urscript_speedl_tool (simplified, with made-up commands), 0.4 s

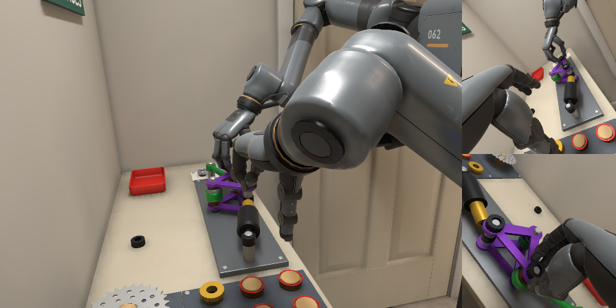R -5 290 797, 0 100 -1, -85 0 -53, 24, tips 12 23 123, 25 63 125, 6 63 125, -14 43 56. L 36 205 425, -12 94 31, 35 34 -87, 96, tips 17 13 122, 29 -106 123, 6 -107 125, -13 -40 67. Base. Camera 395, -2 31 95, 100 5 0

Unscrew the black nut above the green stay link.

right: speedl(in_tool([0.000, 0.000, 0.000, 0.00, 0.00, 0.00]), a=5)
right: rq_move(134)
right: set_thumb([0.007, -0.022, 0.000])
right: set_index([0.006, 0.043, -0.003])
right: set_middle([0.000, 0.032, 0.000])
right: set_ring([0.000, -0.006, 0.014])
left: speedl(in_tool([0.000, 0.001, 0.000, 0.00, 0.00, 0.00]), a=5)
left: rq_move(0)
left: set_thumb([0.000, 0.000, 0.000])
left: set_index([0.000, 0.000, 0.000])
left: set_middle([0.000, 0.000, 0.000])
left: set_ring([0.000, 0.000, 0.000])
set_base([0.000, 0.000, -0.002])
